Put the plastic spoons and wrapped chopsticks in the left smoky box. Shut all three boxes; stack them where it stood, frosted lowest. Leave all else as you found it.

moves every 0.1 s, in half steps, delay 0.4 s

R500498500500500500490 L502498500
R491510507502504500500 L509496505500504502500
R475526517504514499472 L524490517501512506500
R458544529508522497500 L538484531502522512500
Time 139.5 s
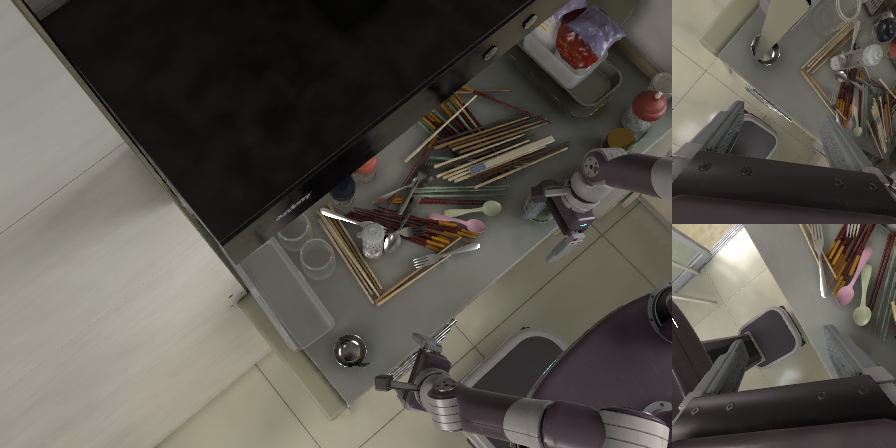C572 R587849346469590470468520593094e637749326 L517839284479590539533470589094e582746246

R442558538513530496460 L549480543502530516500
R433566543513534496481 L549478553502532516500
R431568543513536496479 L542478560504534517500
R433566543515536496500 L530480559504534517500
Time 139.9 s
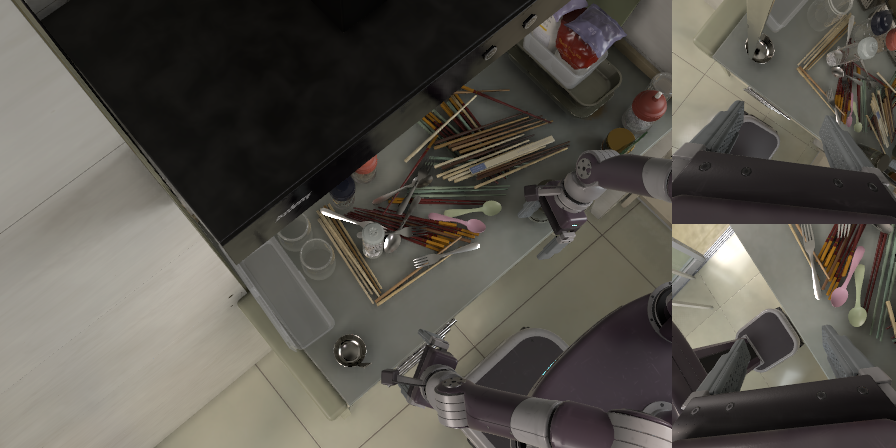C572 R583853349468591474475518595074e635750328 L521838287478589540540471587094e585746246

R435562544514536498488 L519482551504534517500
R440562542514534498500 L515484551504534517500
R444558539512528498500 L513486552504534517500
R449552531508518499500 L511486554504534517500
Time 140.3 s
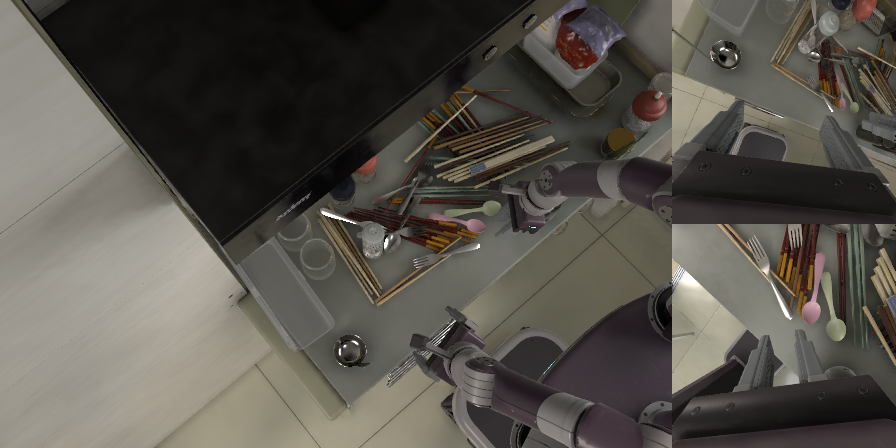C572 R569868358468594490500510599029e621758336 L530834299477585546563477574094e592747240

R458548525506508501500 L510484558506534517500
R474532515 L510484558506534517500
L510484558504534517500
R500498500 L509486550504532515500
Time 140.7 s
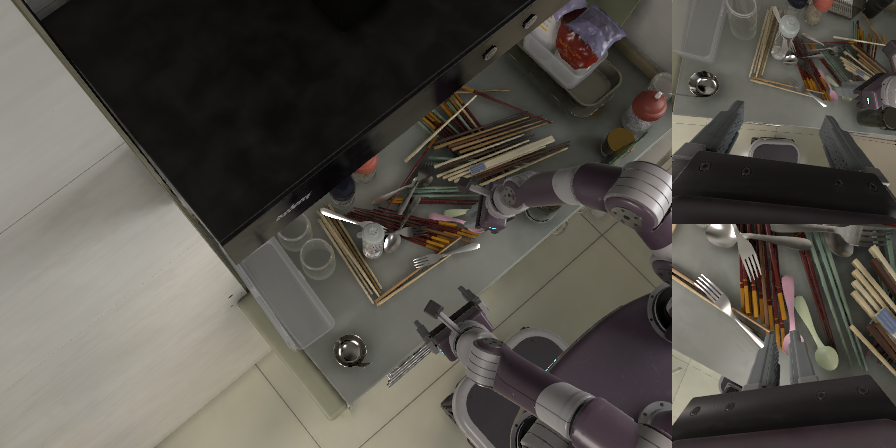C572 R556882367470595505522501598017e607768341 L533831310478582553582486556094e589746240

L509488540504526513500
L507490525503514508500
L505494511502506502500
hold
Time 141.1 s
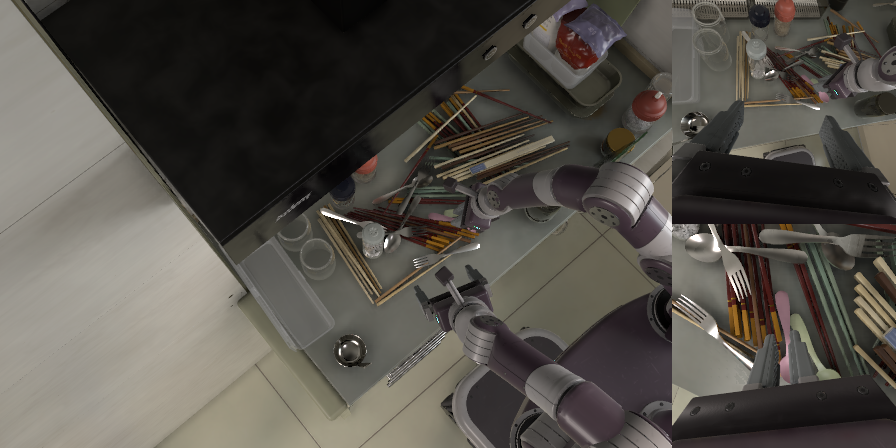C572 R551888370470595507523500597017e601776343 L534828323482578560594496533094e584746243

hold
hold
hold
hold
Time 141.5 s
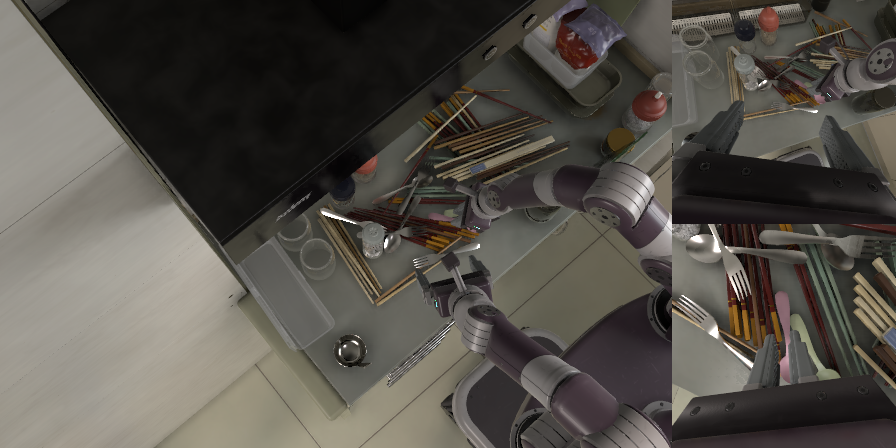C572 R551888370470595508523500597017e601775343 L535827327485577562597500524094e582746246

L502496498
hold
R502496498
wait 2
R504502501500502502500
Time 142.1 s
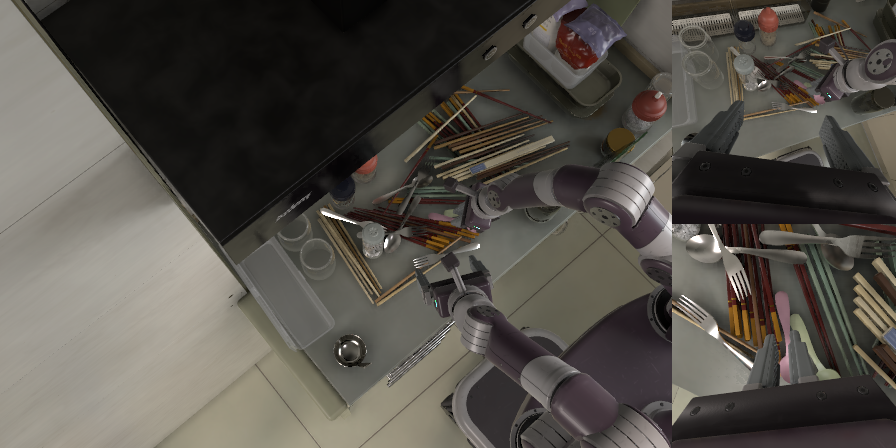C572 R551888370470595508523500597017e601775343 L535827327485577563597500524094e582746246

R506504499499502504500
R506506499501504504500
R508506499501504504500
R508506499501504504500
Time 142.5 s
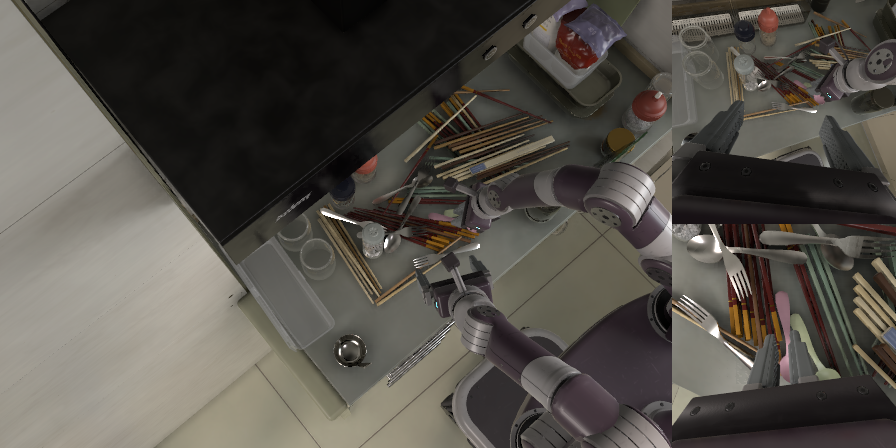C572 R551887369470595508523500597017e601775343 L535827327485577563597500524094e582746246

R508506501501504504500
R506506501501502504500
R506506499501502504500
R506506499501502504500
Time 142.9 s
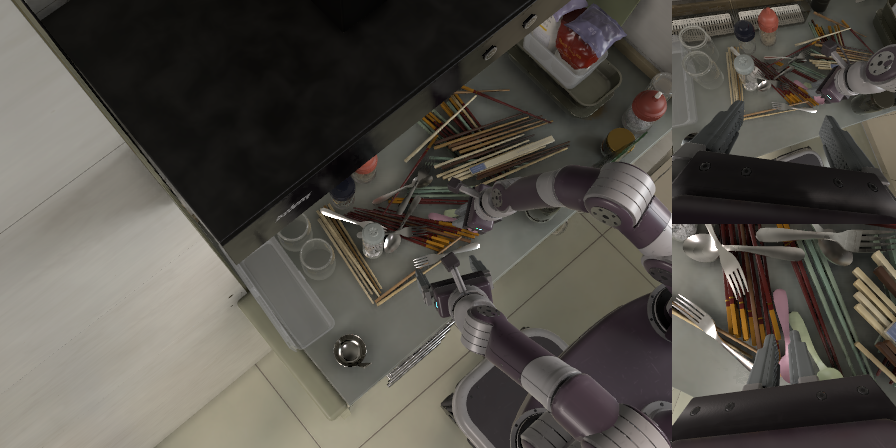C572 R552889369468594509526500597017e602776343 L535827327485577563597500524094e582746246

R504506499500502502500
R502508498
R500508500
R500508500
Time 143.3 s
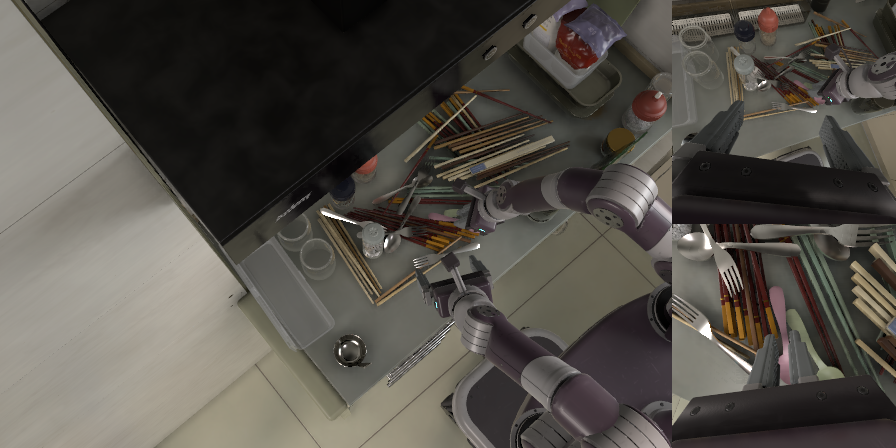C572 R553891370465593510528500596017e604778343 L535827327485577563597500524094e582746246

R502508498
R502508498
R502508498
R502498498
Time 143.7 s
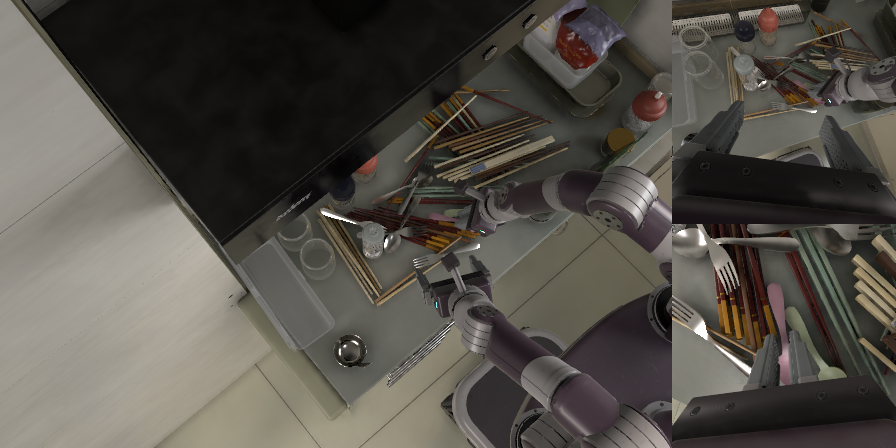C572 R554893370464593510529500596017e604780343 L535827327485577562597500524094e582746246

hold
hold
hold
hold
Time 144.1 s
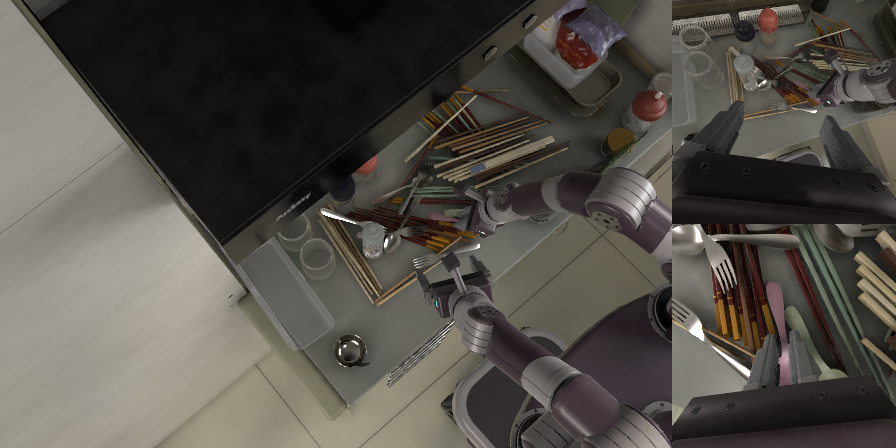C572 R554894370464593511529500596017e604781343 L535827327485577563597500524094e582746246

hold
hold
R502498500500500500483
hold
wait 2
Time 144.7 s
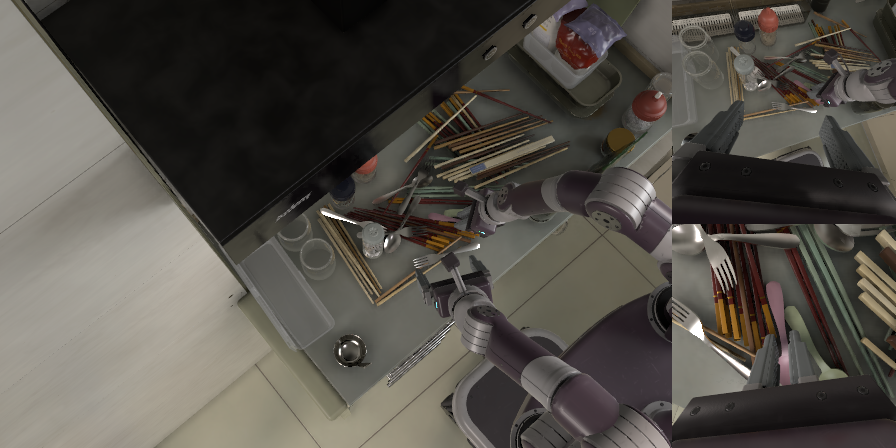C572 R554894370464593510529500596017e604781343 L535827327485577563597500524094e582746246

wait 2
R500496498
R500490498e502494498 L502492498e500492500
R502478498e502480498 L502476498e500478500
R502460498e500462500 L502460498e500464500
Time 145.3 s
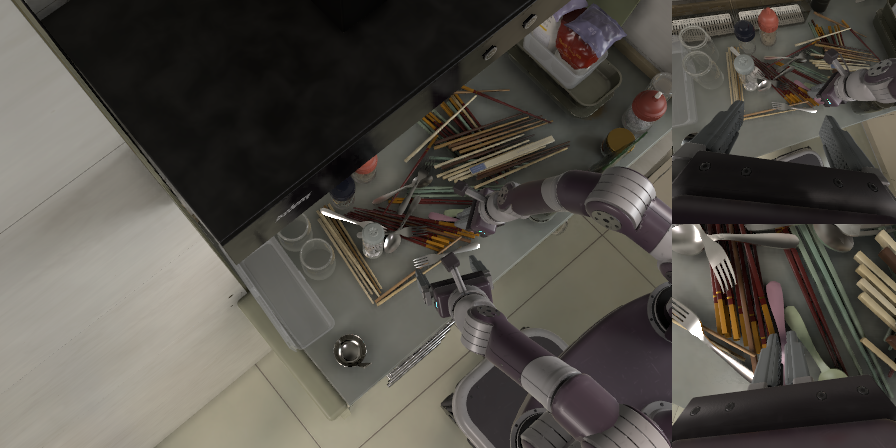C572 R554894370464593510529500596010e604781343 L535827327485577563597500524094e582746246

R502450500e500452500 L502450498e502458498
R502448500e500450500 L502448498e502458498
R502452498e500454500 L502452500e500456500
R500456498e498458500 L502456500e498456502
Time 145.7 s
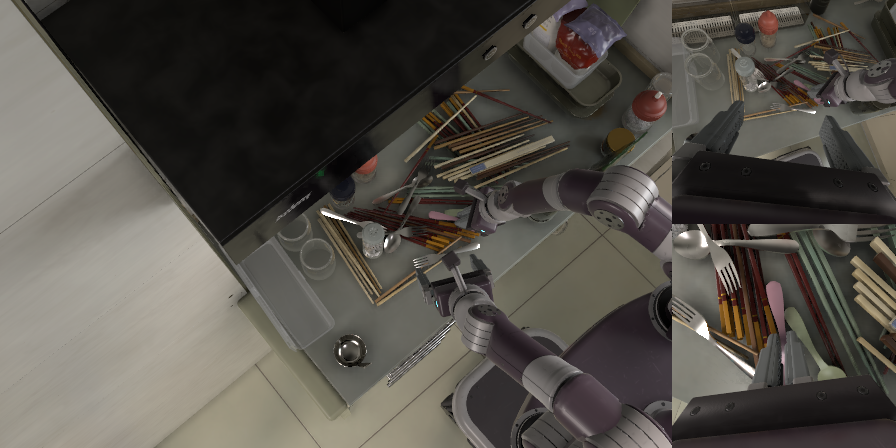C572 R554891370464593510529500596010e604779343 L535823327485577563597500524094e582744245

R500464500e498464502 L502464498e497458504
R500476500e498478502 L502476498e495468503
Re500492500 L502492498
R502498498
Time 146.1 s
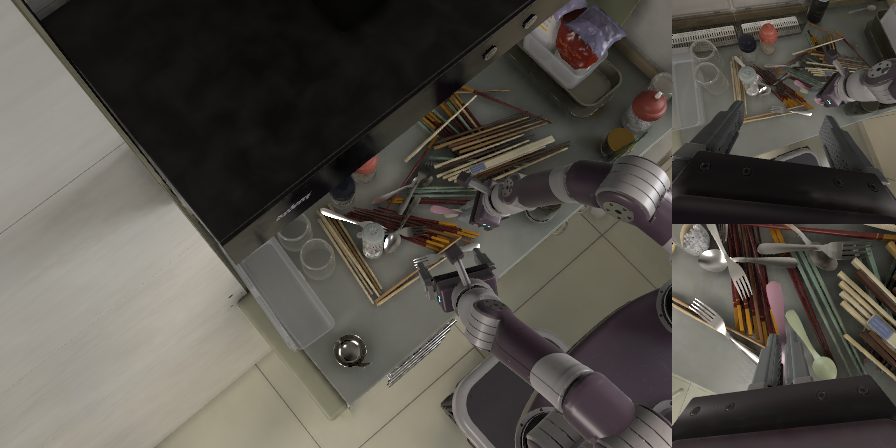C572 R554880370464593510529500596010e604768343 L535813327485577563597500524094e582735245

hold
hold
hold
R497488508504492503500
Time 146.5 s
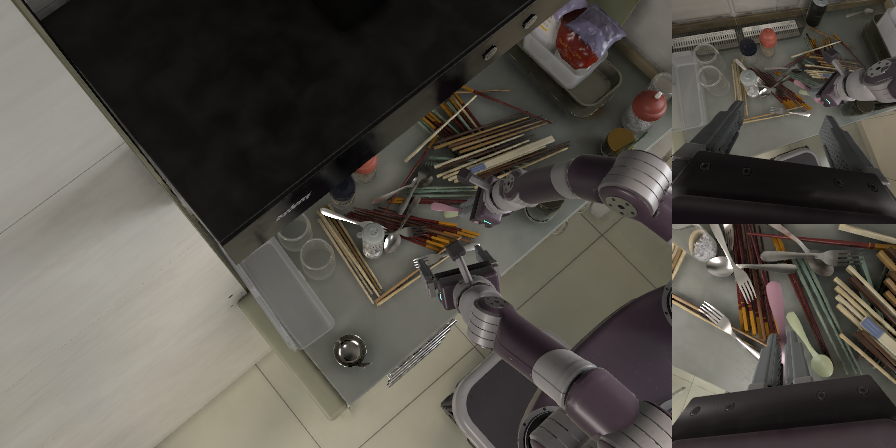C572 R554876370464593510529500596010e604763343 L535809327485577562597500524094e582728246

R491476519508484503500
R486466526509476505500
R481460534511470506500
R476456541511468506500
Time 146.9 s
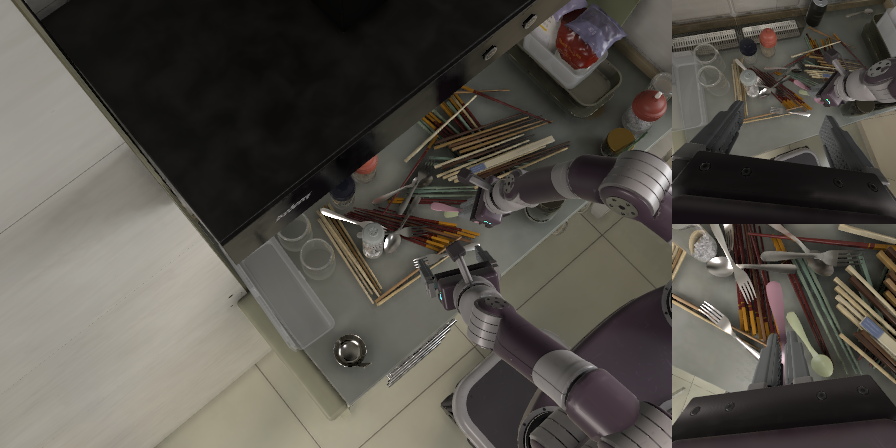C572 R554876370464593510528500596010e604763343 L535809327485577563597500524094e582729246

R476458545511468506500
R476464545513468508500
R474470545513468508500
R474476543513468508500
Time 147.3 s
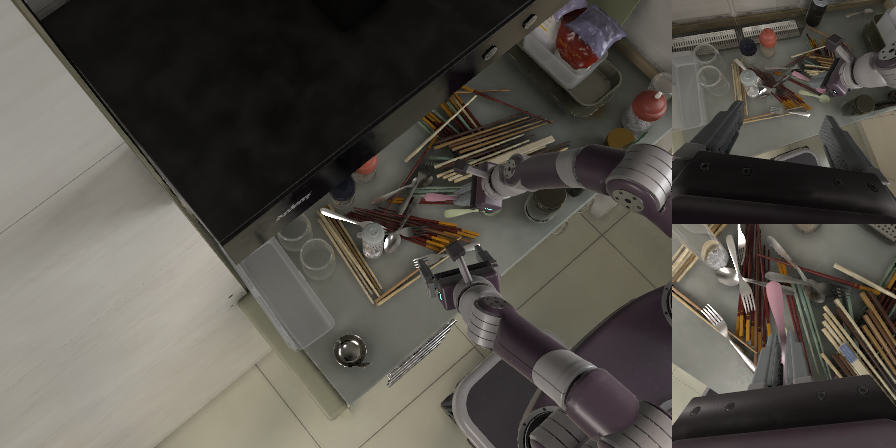C572 R550869377459591510509493599010e606761345 L535809327485577563597500524094e582729246

R476480543513468508500
R473482547513468508500
R473484549513468506500
R473486549511470506500
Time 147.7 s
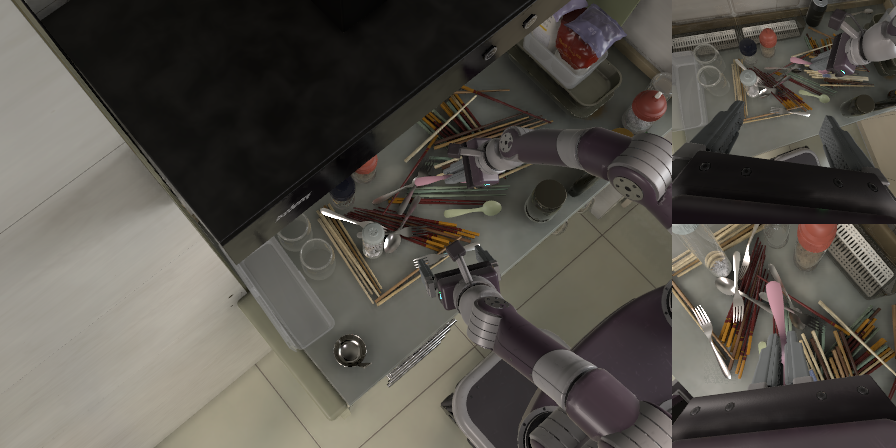C572 R544862387452588507485484598010e608762349 L535809327485577563597500524094e582729246

R471484550511468508500
R471486550513468508500
R473486549513470508500
R476488539511474508500
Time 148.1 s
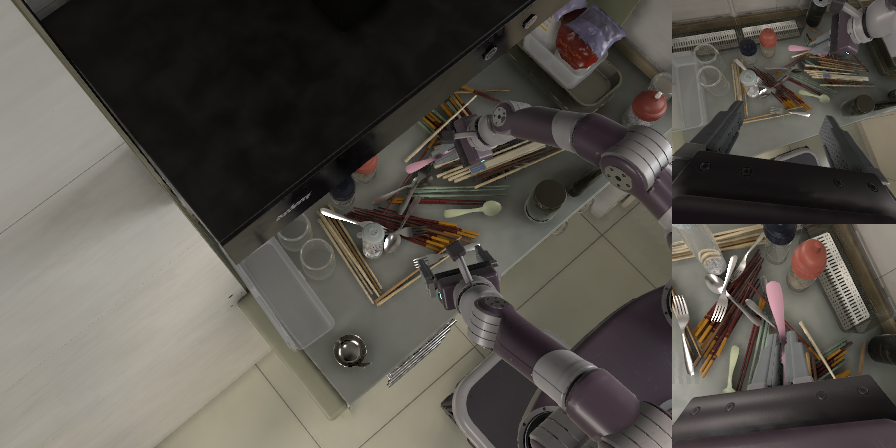C572 R538859397448585502462475589010e607767355 L535809327485577563597500524094e582729246

R484490528507482505500
R492494513506490503500
hold
hold
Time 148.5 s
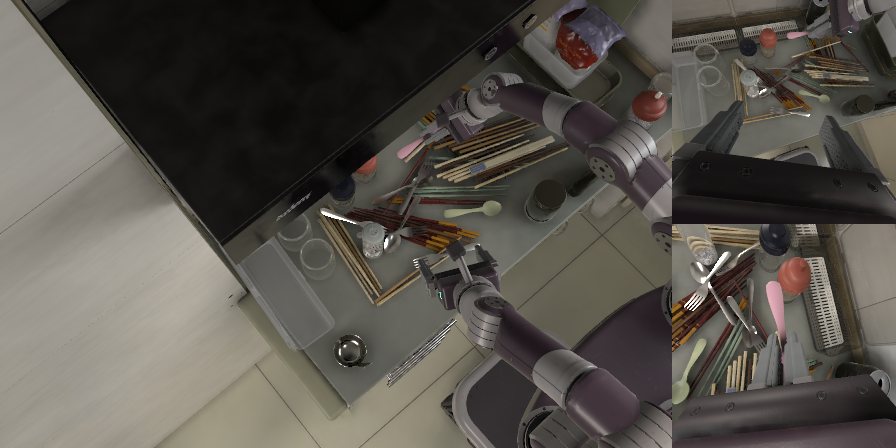C572 R531856408444583496444466575010e605777363 L535809327485577563597500524094e582729245

R502498498
hold
B501502500
B504509500
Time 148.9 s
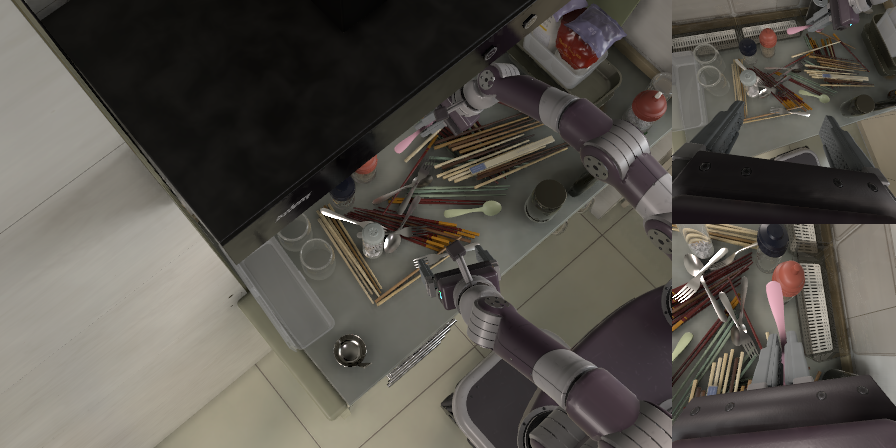C572 R529856411443582495440462570010e605782365 L535809327485577563597500524094e582729245

B508518499
B512528498
B516537498
B519545498
B522551498
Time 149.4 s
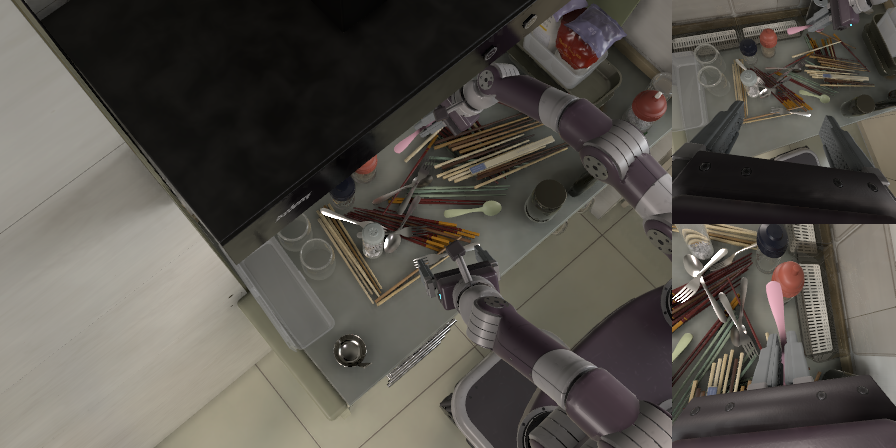C572 R529856411442582495440462570010e603782365 L535809327484577562597500524094e580729245

B524556498
B525560498
B526561497
B527562497
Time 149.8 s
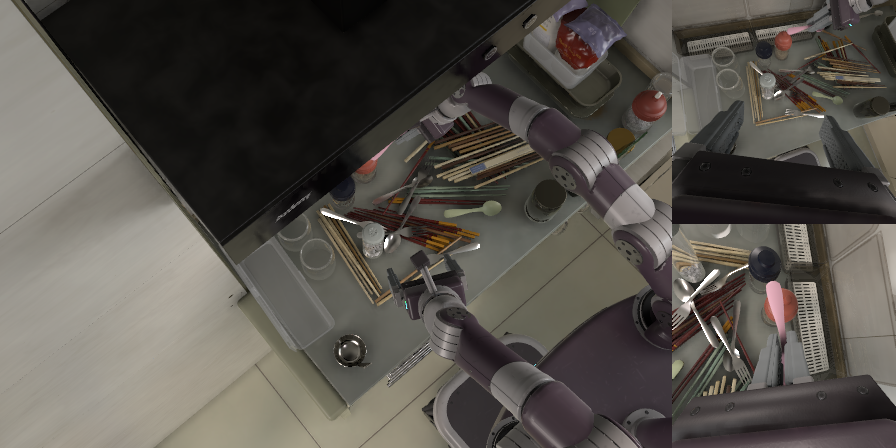C572 R513856406443582495440462571010e588782360 L518809322485577563597500524094e564729240

B526560497
B525557498
B523553498
B520547498
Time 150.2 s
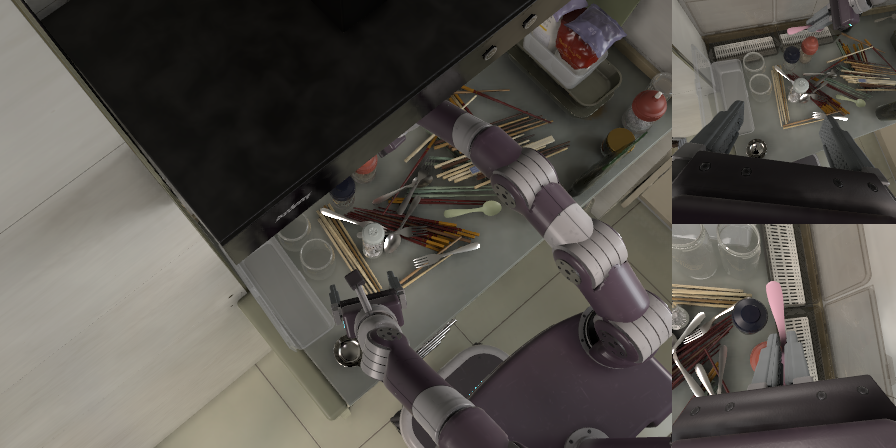C572 R487856399443582496441462571010e562782352 L492809315486577563597500523094e538729233

B517540498
B514532499
B510523499
B505513499
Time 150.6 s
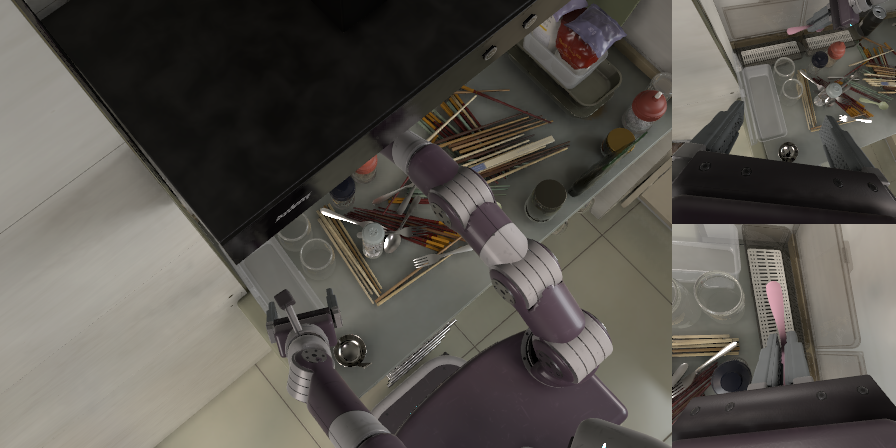C572 R462856392443582496441462572010e536782345 L466809308486577563598499522094e511729225

hold
hold
hold
hold
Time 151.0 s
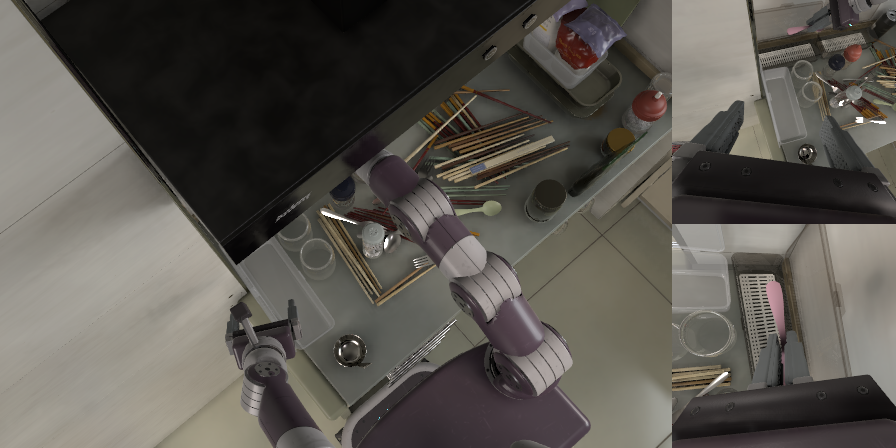C572 R447856388443582496441462572010e522782340 L450809304487576563598499522094e496729221

hold
R500520502500500498500
R501544506501502494500
R501566510503504492500
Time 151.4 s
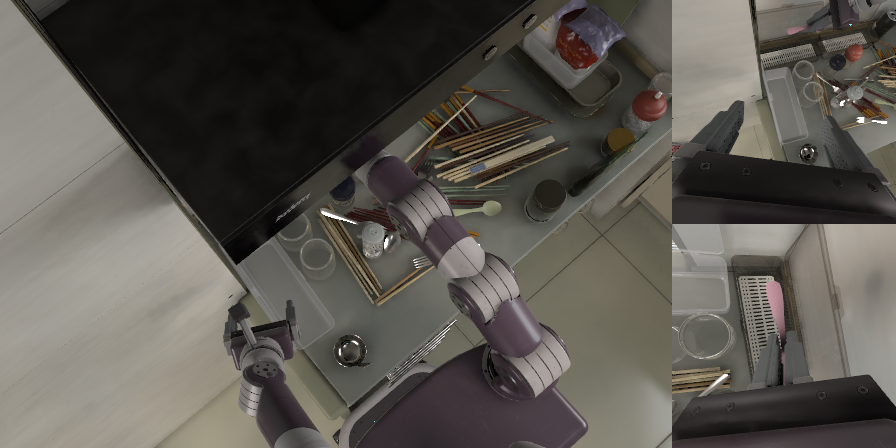C572 R447855388442582496442462572010e521782340 L451809304486577563598500521094e495729221

R497578510503504492500
R495578507503502494500
R493570507503502494500
R491566507503502496500
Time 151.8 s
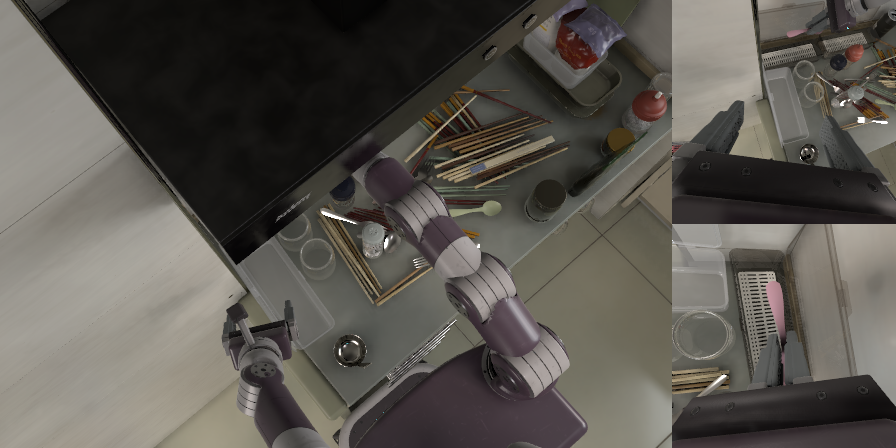C572 R447861388445583496441464572010e520786341 L450809303486577563598500522094e495729221

R491564505503502496500
R494552503 L502498498
R495538503502502498512
R498520502
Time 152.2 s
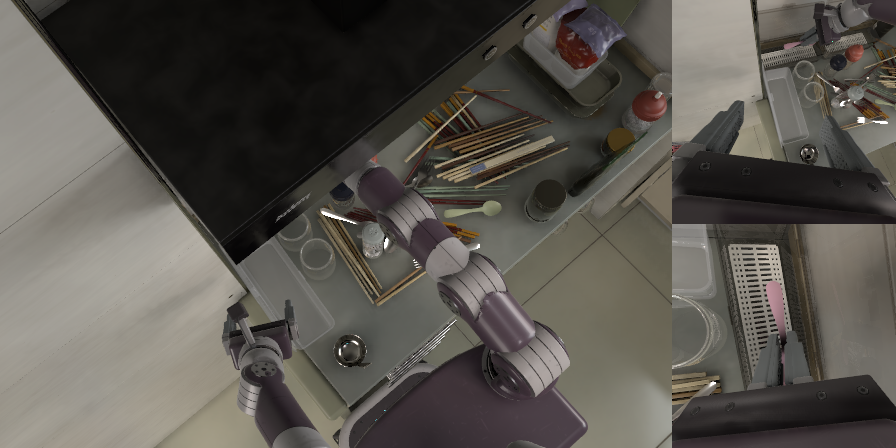C572 R445877390449586498440466573010e517801342 L450809304486577563598500522094e495729221

R500506498
hold
hold
hold
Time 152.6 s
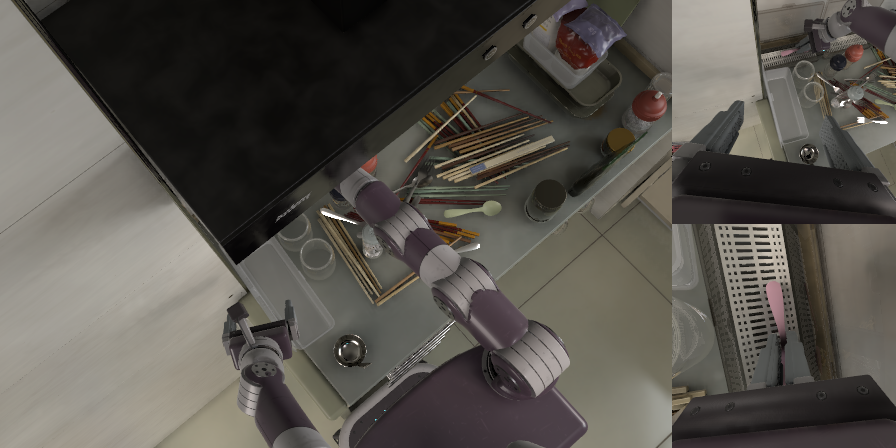C572 R444889392452588500440467573022e516819342 L450809304486577563598500522094e495729221

hold
hold
R508474497
R519450497498502500500
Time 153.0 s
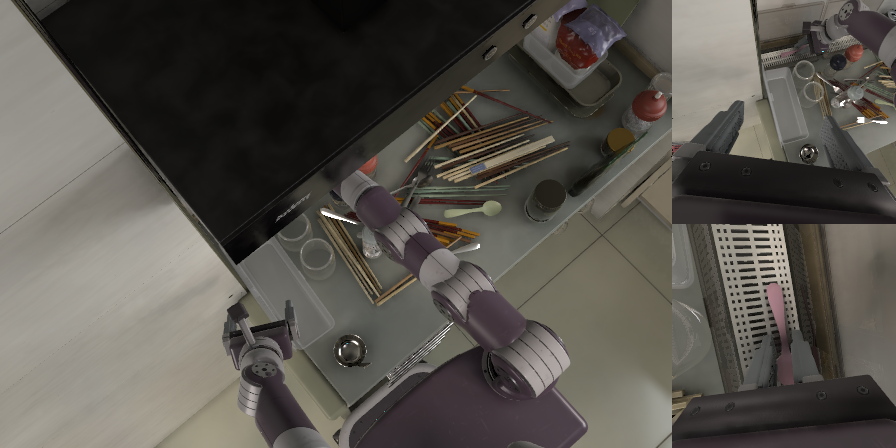C572 R444890392452588500440467573022e516822341 L450809304486577563598500522094e495729221

R529422494496506497500e505372507 Le498502502
R537408493496508497500e512372500
R545402492496506497500
R554410491495506495500
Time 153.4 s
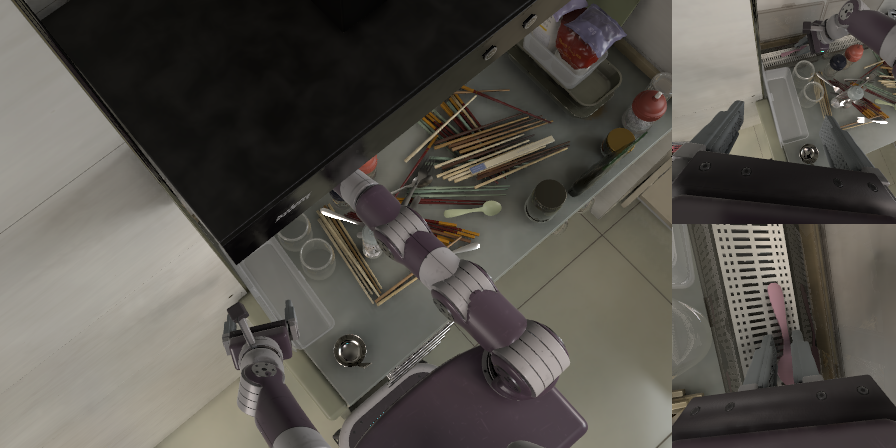C572 R444889392452588500440467573022e515817342 L450809304486577563598500522094e495729221

R570428489493510495500
R588450488491514493500
R599472485491516493500
R605488486491516493497
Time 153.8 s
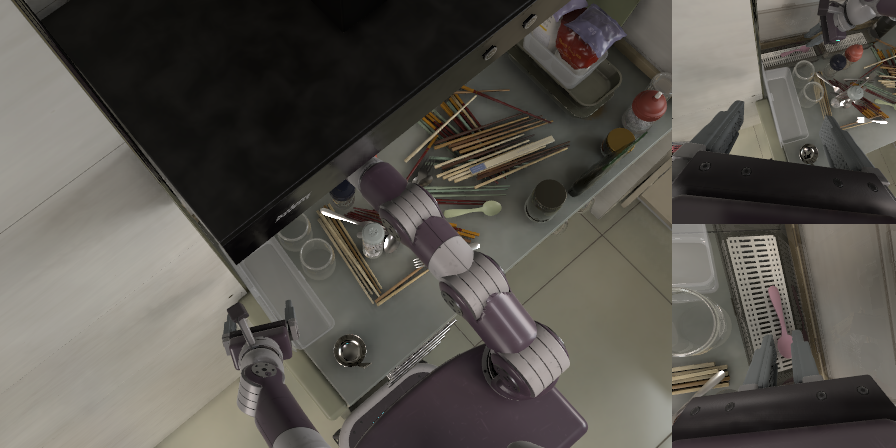C572 R451871391452588501444468576022e519790342 L450809303486577563598500521094e495729221

R605496486491516493497
R607498486491514493500
R605500486491514495500
R605500484491516495500
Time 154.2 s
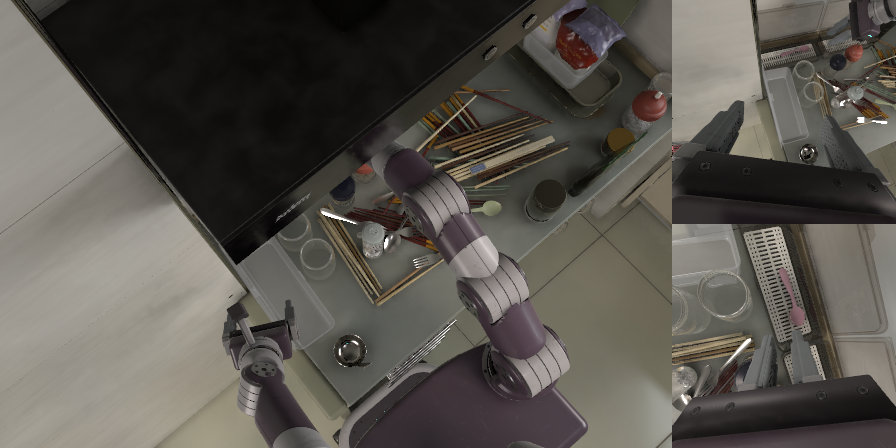C572 R469859388455589501451474583022e528771339 L450809304487577563598500521094e495729221

R605500484491516493500
R607500486491516493500
R607500486491516493500
R607502486491514493500
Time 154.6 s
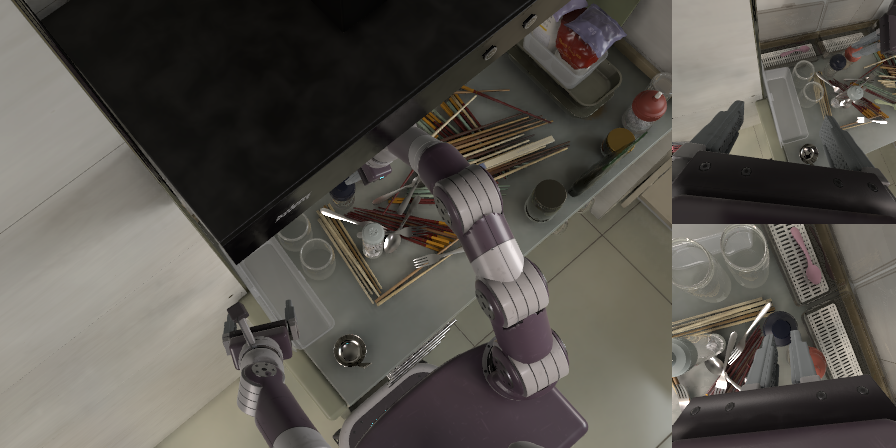C572 R492859386459591501460481590019e540761338 L450809304487577563598500521094e495729221

R605504486491514493500
R605508486491516493500
R601522486493516493500
R597540487493512493500
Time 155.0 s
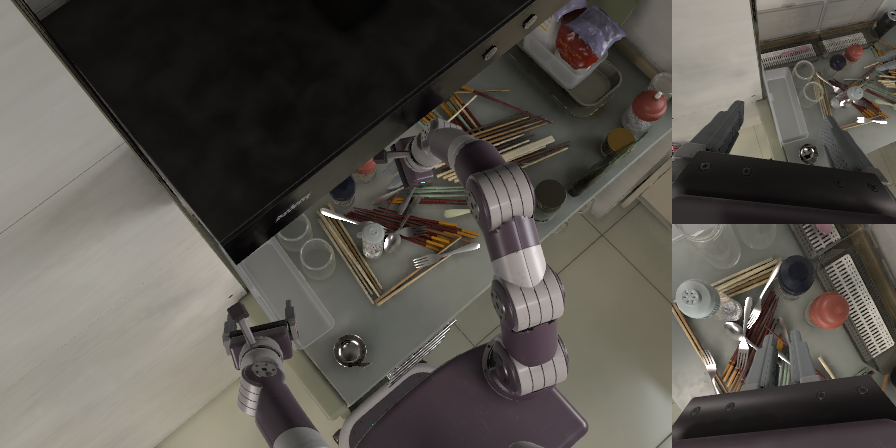C572 R514859383462593500471488595019e551756337 L450809304487577563598500521094e495729221

R584558489495508495500
R574572490497508495500
R568580491497506495500
R562580492496506497500
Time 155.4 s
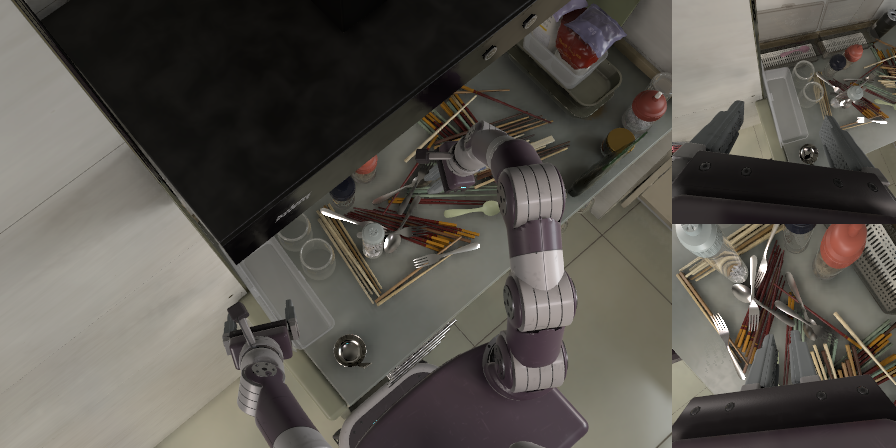C572 R537862380466594499482495598019e562754336 L450809304486577563598500521094e495729221

R549566495
R537550495500502498500
R519528497
R506508497
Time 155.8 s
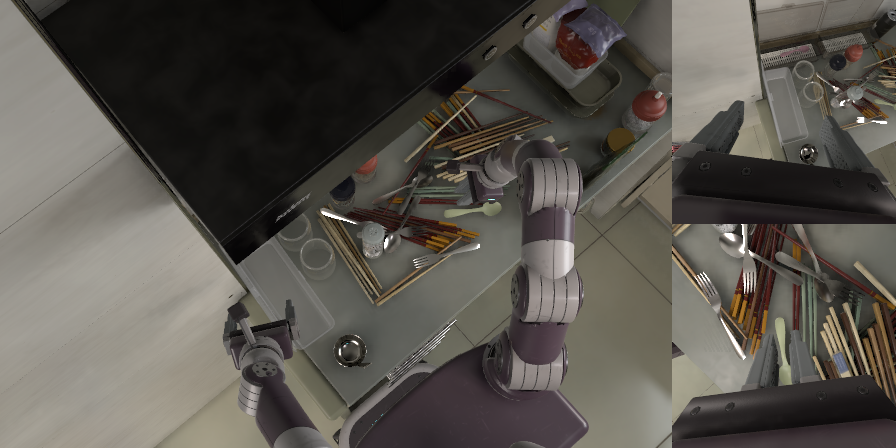C572 R553876378468595497487499599019e570763343 L450809304486577563598500521094e495729221

hold
hold
hold
hold
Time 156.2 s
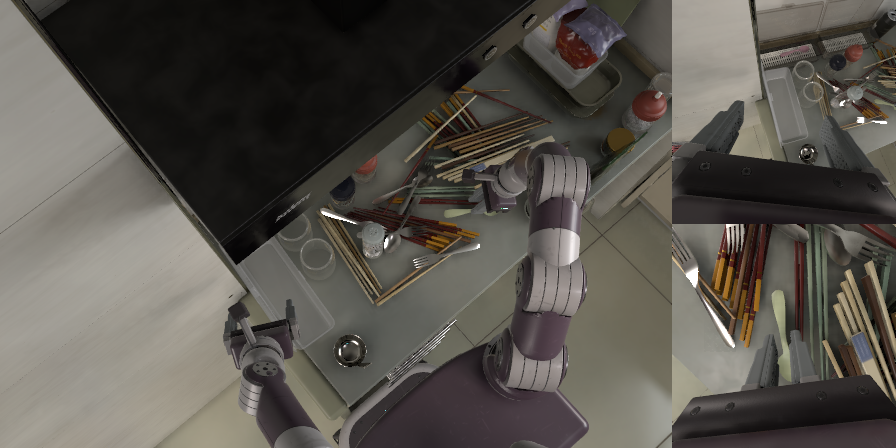C572 R561888377468595496489500599019e576771347 L451809304486577563598500521094e495729221

R498498500
hold
R498498498
hold
hold
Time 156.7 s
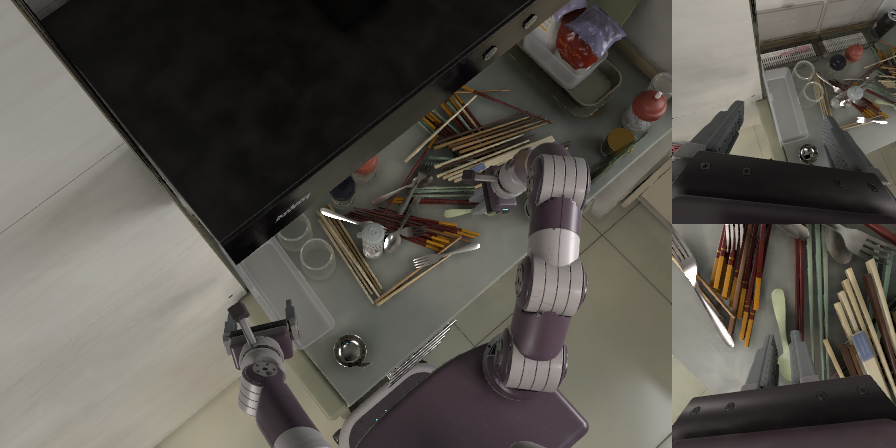C572 R561888377468595497489500599019e576771347 L451809304486577563598500521094e495729221

hold
R500500498500502498500
R499504496
R499506494
R499508496
R499508496
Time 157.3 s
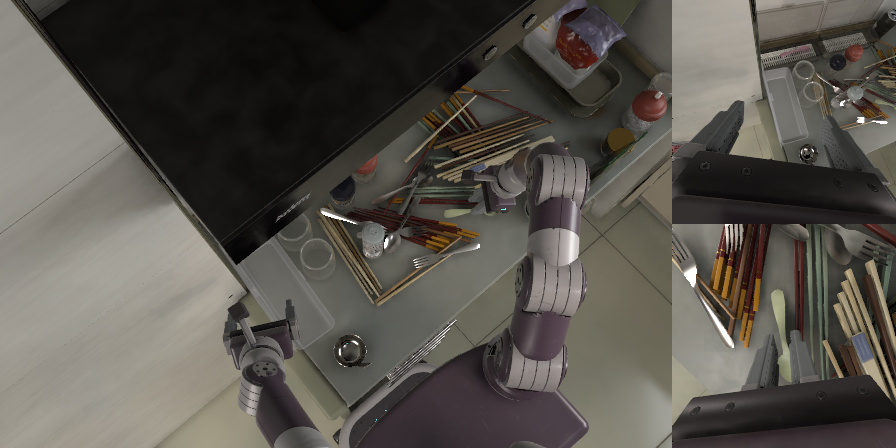C572 R561888377469595497489500599019e576771347 L451809304486577563598500522094e495729221

R499508496
R499508496500502500500
R499508494
R499508496
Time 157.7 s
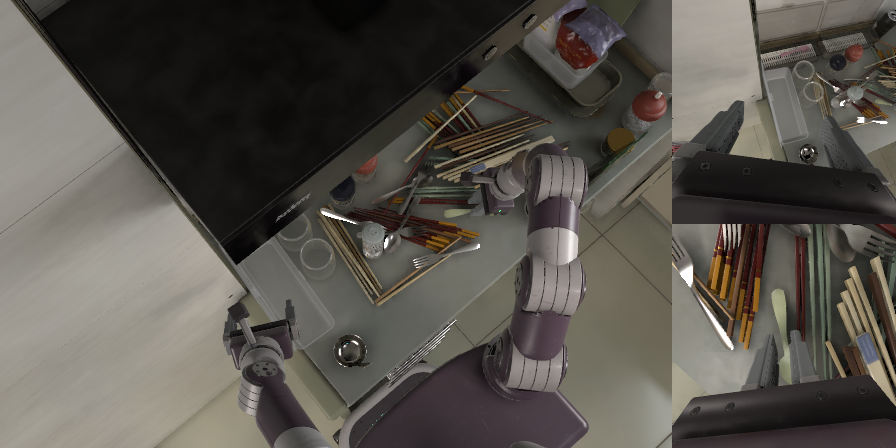C572 R561890376469595497490500599019e575772347 L451809304486577563598500522094e495729221

R500508498
R500508498
R500508498
R500508498
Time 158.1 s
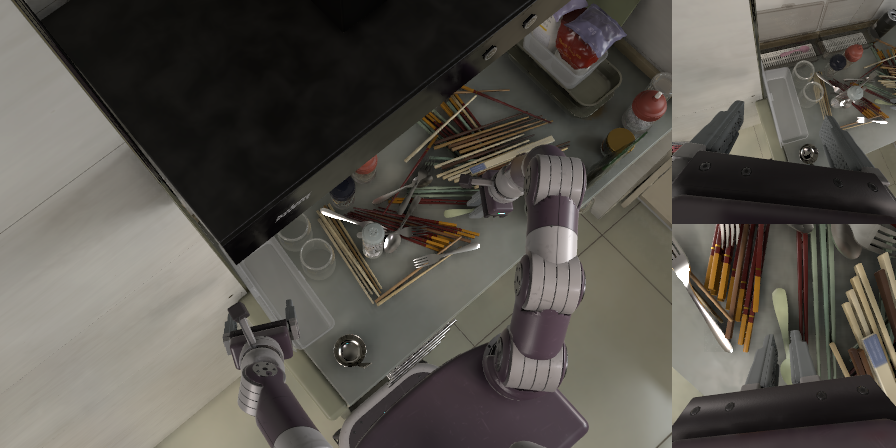C572 R560892376469595497491500600019e575774348 L451809304486577563598500522094e495729221

R500508498
R498508498
R500498498
hold
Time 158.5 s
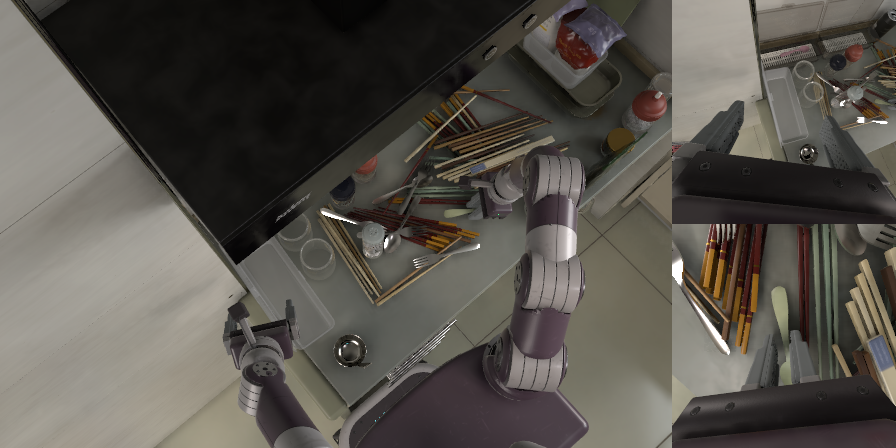C572 R561894376469595497491500600019e575776349 L451809304486577563598500521094e495729221

hold
R498498498
hold
hold
